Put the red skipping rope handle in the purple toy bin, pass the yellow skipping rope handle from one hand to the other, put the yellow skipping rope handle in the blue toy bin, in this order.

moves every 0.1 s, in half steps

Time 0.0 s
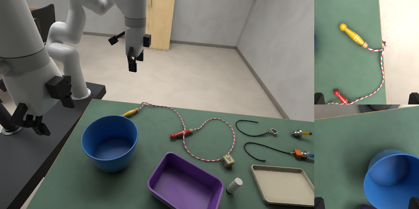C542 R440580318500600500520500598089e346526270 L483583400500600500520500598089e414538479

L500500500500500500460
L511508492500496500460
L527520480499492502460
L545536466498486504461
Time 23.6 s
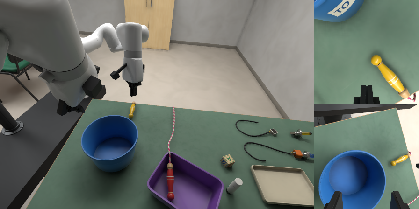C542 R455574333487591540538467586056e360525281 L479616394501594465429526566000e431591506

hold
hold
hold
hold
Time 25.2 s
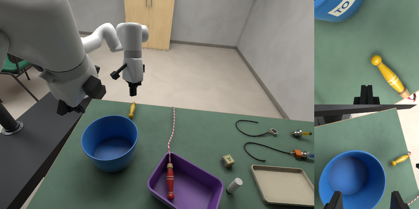C542 R455574333487591540538467586056e360525281 L479616394501594465429526566000e431591506

L498502504503492499540
L497504505506482501540
L496506509511474501540
L497510512514468502538
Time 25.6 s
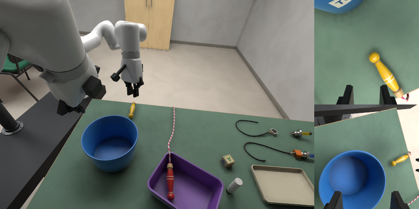C542 R455574333487591540538467586056e360525281 L478617396505595470420522557041e430587506

L496512514514466502500e495468496
L496512514514466504500e499470493
L494512513514466504500e500468491
L492512512515466505500e499464488
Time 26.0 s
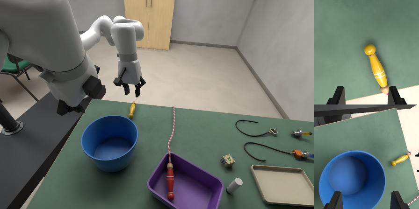C542 R455574333487591540538467586056e360525281 L477619398509598482408515537050e429580505

L494516513514466507500e501466487
L496516514513464506500e501468487
L496520514512466508500
L494522513512468508500
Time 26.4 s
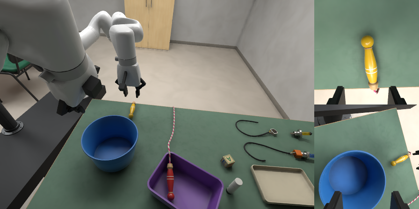C542 R455574333487591540538467586056e360525281 L476623401507600493401507514050e429574502

L495526511510472507500
L497528507506480505500
L498520504503490504500
hold
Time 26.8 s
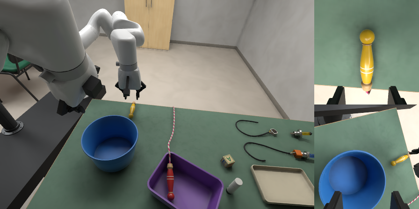C542 R455574333487591540538467586056e360525281 L475627402504600498400504502050e429571501

hold
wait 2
L502524505502502501500e503512504
L502552510e503522508
L501576512e501526512
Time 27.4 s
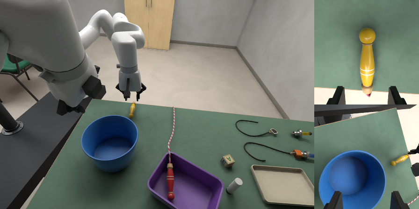C542 R455574333487591540538467586056e360525281 L476632403503600499400503503050e430573501

L502574510e499524511
L501564507
L501544503
L501520498499502497500
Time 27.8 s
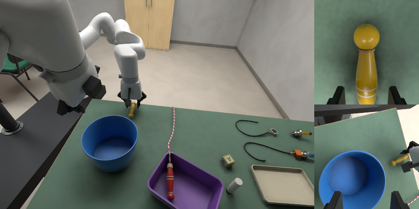C542 R455574333487591540538467586056e360525281 L476645405503600499400503503050e430577502

hold
L500500500
L500500500500500500460
L500500500500500500460
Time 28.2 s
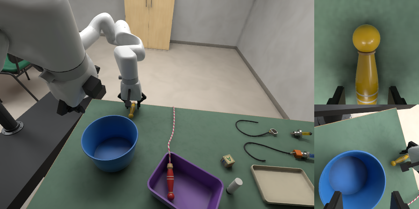C542 R455574333487591540538467586056e360525281 L476646405504600499400504504049e430577503

L500500500500500500460
L500500500500500500464
hold
hold
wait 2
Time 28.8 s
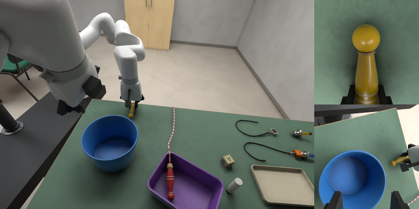C542 R455574333487591540538467586056e360525281 L476646405504600499400504504023e430577503

R504498502502500501500 L499472502
R508498506505502503500 L500444500498502499500e492490503
R514496509510502502500 L505424489492510494500e488496507
R519494511512502503500 L506428478487518490500e488506512
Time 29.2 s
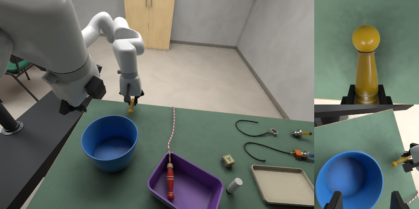C542 R456574334487589544539464585056e361525282 L476637404506600496400506507023e428576503

R519494516514502502500 L509434471483524485500e487514514
R523494517516504503500 L510444469479528484500e488524516
R525492518516504503500 L512452470478528485500e490532517
R526492519518502504500 L510452469476528484500e493536514
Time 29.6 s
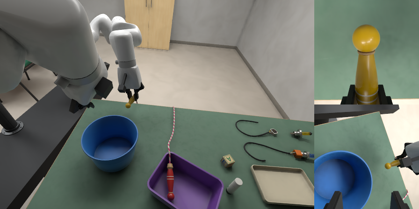C542 R461572337486584553542457580056e365525285 L478624398514597480405519523023e426580506

R526494519518502504500 L510456469478530485500e497540512
R527494517519504502500 L510458469477530487500
R525492523517502501500 L510460469476530489500
R526492521517502501500 L510458469476530489500
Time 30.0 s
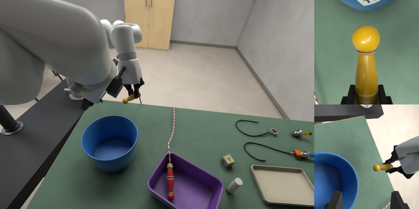C542 R465571341485577562544449574056e370526289 L480617392517592464412530537023e426588508

R526494521519502502500 L509460471476530491500
R526496521520502500500 L508460468477530493500
R527496523518502500500 L509460471477530493500e518548491
R526496525518502500500 L507462470477532493500
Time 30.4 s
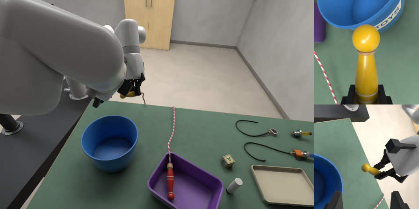C542 R472570346485568572545440566056e375528292 L482607385512582444426544550023e429596507

R525496527518500500500 L508464473477532493500
R525498527518500500500 L507462470476532495500
R521502525515500501500 L507462470478532496500
R517502526512500499500 L506464472479532497500e522508482
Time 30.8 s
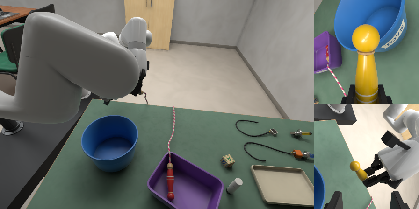C542 R477569351485559580545433558056e380530295 L484599380500572430440556557023e434603504

R509506524509500500500 L506464472478532499500e524504478
R503506517 L506464474477532498500e528512473
R503504508503502499500 L506466472478534501500e529504472
L506464474478534501500e530498470
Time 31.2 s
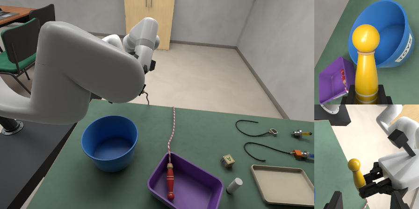C542 R478570355486556582545430555056e381530296 L485592374483560422455566560023e439604499

L507466475479532501500
L505468476479532501500
L503472479482528500500
L503480484487520500500
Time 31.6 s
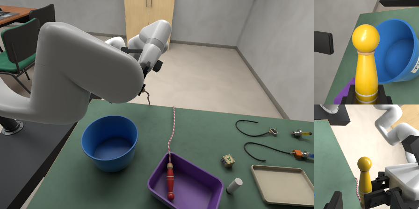C542 R478570355486555582545430555056e381530296 L486586370467550420467573559023e446605491

L503488493494510499500
hold
L500500500500500500500
hold
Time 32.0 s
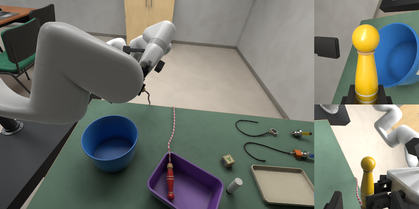C542 R478570355486555582545430555056e381530296 L486584368462547420471576558023e448605488

L500500500
hold
hold
hold
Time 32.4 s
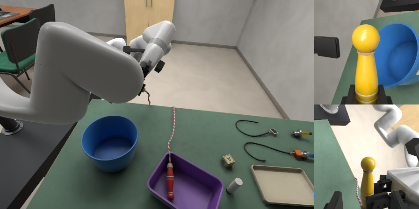C542 R478570355486555582545430555056e381530296 L486584368462547420471576558023e448605488

hold
hold
hold
hold
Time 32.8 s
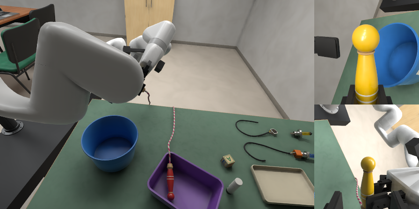C542 R478570355486555582545430555056e381530296 L486584368462547420471576558023e448605488

hold
hold
R498512519499500502500
R495524539499502502500
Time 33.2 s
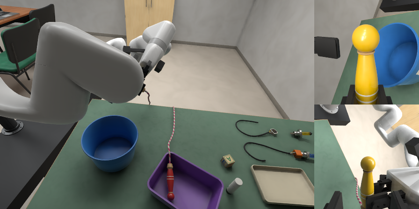C542 R478570355486556582545430555056e381530296 L486584368462547420471576558023e448605489

R489536557
R490534555
R493526543
R494520532
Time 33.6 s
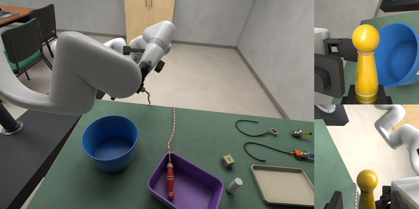C542 R476578366486556582546431555056e380530298 L486584368462547420471576558023e448605488

R498510514
hold
R499502502
R499498502502500501460
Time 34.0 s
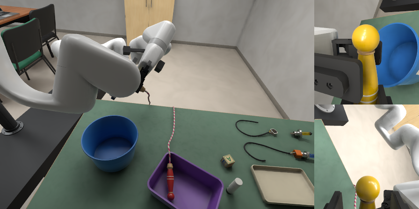C542 R476579368486556582546430555056e380530299 L486584368462547420471576558023e448605489

R500498500502500501460
R501500498500500500460
R500500500500500500464
R500500500
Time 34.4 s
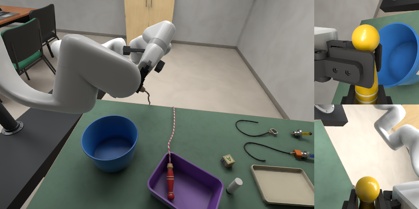C542 R476579369486555582546430555020e380531299 L486584368462547420471576558023e448605488

hold
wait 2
L500500500500500500533
hold
hold
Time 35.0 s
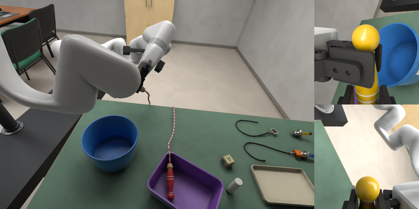C542 R476579369486555582546430555020e380531299 L486584368462547420471576558037e448605488

hold
hold
hold
L506494511
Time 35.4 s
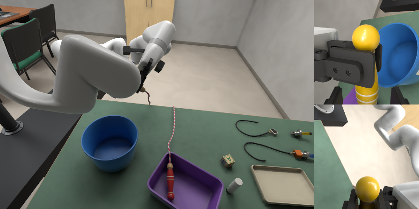C542 R476579368486555582546430555020e380531299 L486584368462547420471576558056e448605488

L516482532
R496502494495500502500 L528466557
R490504484487500505500 L535456576
R484510473479498508500 L533458575e497478507
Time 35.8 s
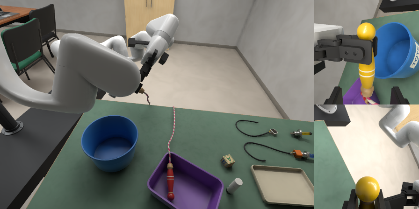C542 R475580367485558580548433557020e380530298 L491578378462547420471576558056e446602491

R478520461471496511500 L529466565
R474532457467496513500 L518480542
R473532454465496513500 L507490519
R473532454464496512500
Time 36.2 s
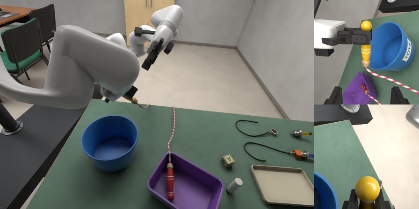C542 R470585359478572566551451571020e379530298 L495573388462547420471576558056e446599492

R474534452462494511500
R473536454463494509500
R473538454463492509500e501504516
R473540454463492507500
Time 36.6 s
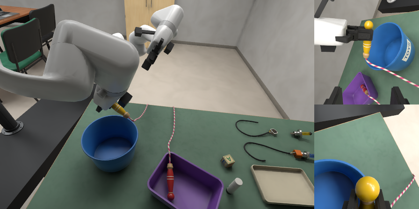C542 R464592349471585545551474582020e379530299 L495573388462547420471576558056e446599492

R475540455462492506500
R477538459466492506500
R481532469473492505500
R487524481483494503500
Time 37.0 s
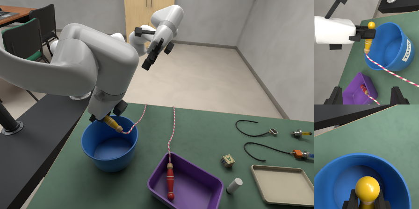C542 R460600341465591523547496588020e379531302 L495573388462547420471576558056e446599492

R494512493
hold
hold
hold
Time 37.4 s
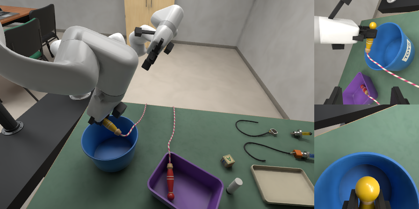C542 R459601340465592519545499589020e379531302 L495573388462547420471576558056e446599492

hold
hold
hold
hold
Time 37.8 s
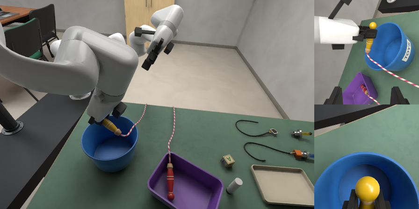C542 R459601340465592519545499589020e379531302 L495573388462547420471576558056e446599492

hold
hold
R500522500
R500550500
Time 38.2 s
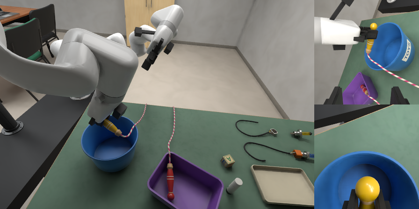C542 R459604340465592519546499589020e379531302 L495573388462547420471576558056e446599492

R498580499500500500500
R500592500
R500600500e510510520
R500600500e514514526
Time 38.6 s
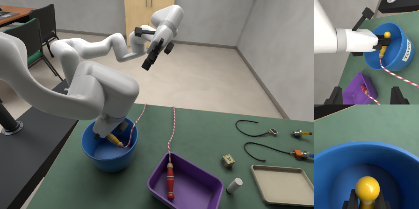C542 R459623340464591519545499589020e382533305 L495573388462547420471576558056e446599492

R500588500
R501572498
R500554500
R500536500
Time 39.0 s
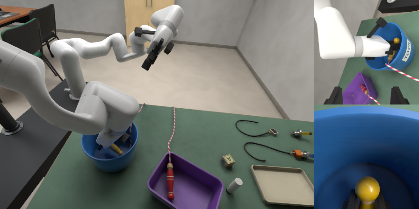C542 R459637340465592519545499589020e385536309 L495573388462547420471576558056e446599492

R500518500
hold
hold
hold
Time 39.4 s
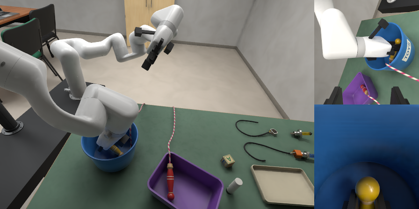C542 R459639340465592520545498589020e385536310 L495573388462547420471576558056e446599492

R500500500
hold
hold
R500500500500502500520
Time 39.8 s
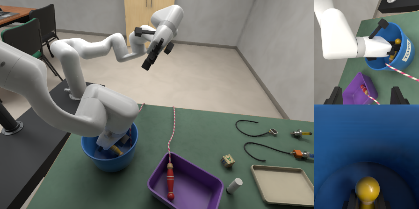C542 R459639340465592520545498589020e385536310 L495573388462547420471576558056e446599492

hold
R500500500500500500500
hold
R500498500
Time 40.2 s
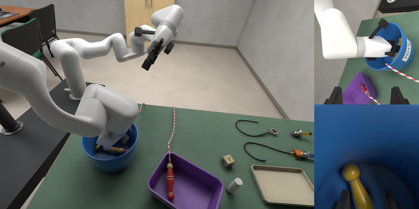C542 R459639340465592520546498589040e385536310 L495573388462547420471576558056e446599492

R500480500
R500454500
R502422501
R500406500
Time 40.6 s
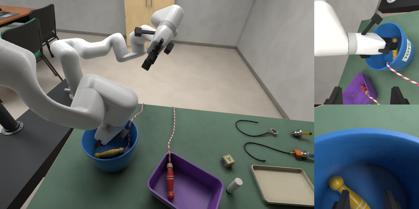C542 R459628340466592520546498589040e383534307 L495573388462547420471576558056e446599492

R500394500e478484481
R501392498
R500392500
R500394500499500502540
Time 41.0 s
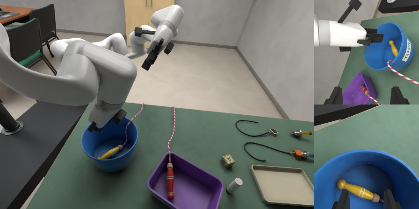C542 R459605340466592520546498589040e379531302 L495573388462547420471576558056e446599492

R500410500499500502540
R500432500499498502540
R500462500499498502539
hold
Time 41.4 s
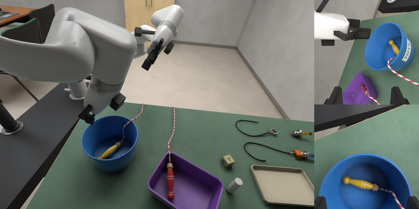C542 R459593340466592519546498589089e378530301 L495573388462547420471576558056e446599492

R499500502
hold
hold
hold
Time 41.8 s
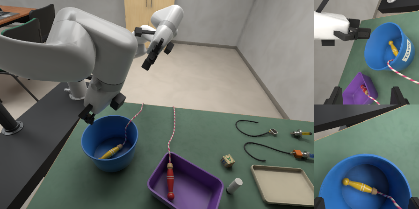C542 R459593340465592519545499589089e379530301 L495573388462547420471576558056e446599492

hold
hold
hold
hold
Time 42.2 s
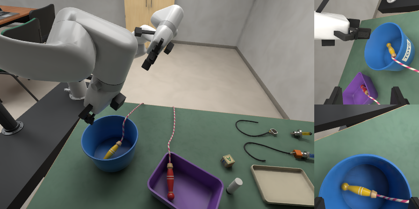C542 R459593340465592519545499589089e379530301 L495573388462547420471576558056e446599492

hold
hold
hold
hold
